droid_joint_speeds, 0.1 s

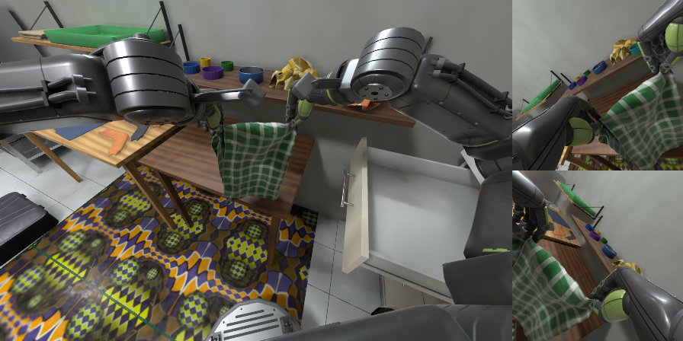R joints 98 57 -66 125 66 -82 55, 474 -176 1118, 30 7 -95, 93 20 30, 0, tips 19 40 124, 22 54 127, 7 49 126, -13 47 122, -28 49 109. L joints 114 28 -83 120 63 -88 84, 454 13 1119, 29 -6 -95, -94 16 -30, 0, tips 20 -58 119, 21 -71 125, 4 -49 123, -13 -59 122, -28 -61 109. Torso joints 364. Base. Head -10 45. Camera 103 -18 1336, 70 -12 -71, -17 -98 0

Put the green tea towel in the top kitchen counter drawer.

[-0.02, 0.02, 0.00, -0.02, 0.00, 0.03, -0.03, 1.00, 0.000, 0.000, 0.000, 0.000, 0.000, 0.000, 0.000, 0.000, 0.000, 0.000, 0.000, 0.000, 0.000, 0.000, 0.000, -0.01, -0.03, -0.01, -0.04, -0.01, 0.01, -0.01, 1.00, 0.000, 0.000, 0.000, 0.000, 0.000, 0.000, 0.000, 0.000, 0.000, 0.000, 0.000, 0.000, 0.000, 0.000, 0.000, 0.000, -0.257, 0.066, -0.49, 0.00, 0.00]
